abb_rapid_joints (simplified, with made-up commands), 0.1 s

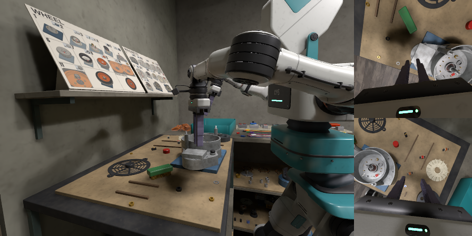R joints 125 75 -98 121 -82 90 -142, 428 -321 1063, 37 5 -93, 14 -99 0, 54. L joints 105 25 -92 96 -77 92 -90, 449 79 986, 1 -1 -100, 34 -94 1, 23. Torso joints 327. Base. Camera 413 709 1153, 18 -98 -11, -98 -18 -3
T_ROB_R: MoveAbsJ [125.3,75.2,-97.9,121.2,-82.3,90.5,-141.6], v10, fine, tool0;
T_ROB_R: g_MoveTo 54.3;
T_ROB_L: MoveAbsJ [104.9,25.4,-92.0,96.0,-76.7,92.5,-89.7], v10, fine, tool0;
T_ROB_L: g_MoveTo 23.1;
Set_torso [326.8];
Set_base [0.0,0.0,0.0];

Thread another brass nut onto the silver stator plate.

T_ROB_R: MoveAbsJ [125.3,75.1,-97.9,121.2,-82.3,90.5,-141.5], v10, fine, tool0;
T_ROB_L: MoveAbsJ [104.0,34.1,-93.9,102.9,-77.8,91.2,-76.8], v400, fine, tool0;
